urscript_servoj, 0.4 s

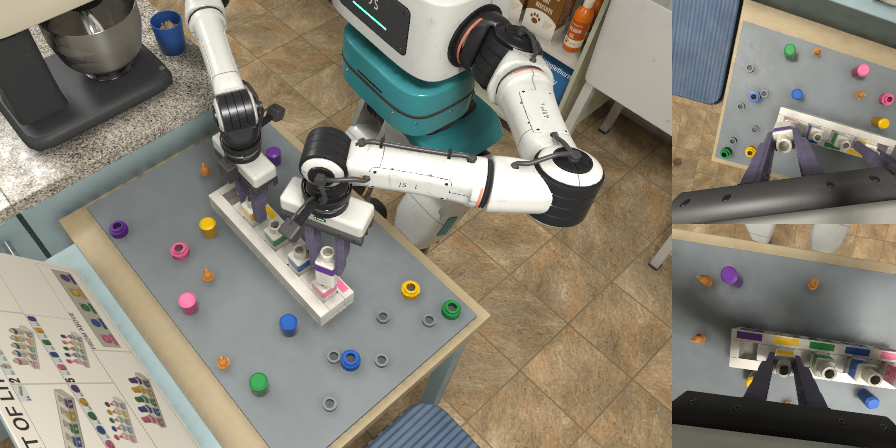R joints 92 -1 -98 73 -85 83 -111, 461 65 85, 0 0 -100, -9 100 0, 33. L joints 109 58 -102 105 101 -92 -104, 444 296 182, -1 0 -100, 51 -86 0, 33. Torso joints 327. Base. Camera 729 717 1019, -33 -47 -82, -82 57 1
servoj([1.6110, -0.0188, -1.7185, 1.2795, -1.4869, 1.4425, -1.9456]) # right
rq_move(189) # right
servoj([1.9050, 1.0208, -1.7749, 1.8252, 1.7623, -1.6108, -1.8194]) # left
rq_move(189) # left
set_torso([0.327])
set_base([0.000, 0.000, 0.0000])

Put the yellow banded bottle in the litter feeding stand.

servoj([1.5966, -0.0218, -1.7293, 1.2760, -1.4994, 1.4294, -1.9442]) # right
rq_move(155) # right
servoj([1.9049, 1.0206, -1.7748, 1.8242, 1.7626, -1.6109, -1.8202]) # left
rq_move(202) # left
set_base([0.000, 0.000, 0.0002])
